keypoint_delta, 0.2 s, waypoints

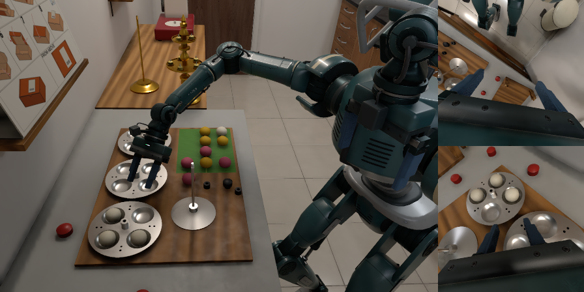R -212 656 736, -30 74 -60, -89 0 45, 52. L 264 338 444, 0 100 0, 44 0 -90, 110. Base. Camera 729, 2 58 81, 100 -3 0

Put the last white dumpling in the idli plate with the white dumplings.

R525501548513500498508501489 L500500500500500500500500500 B500500500
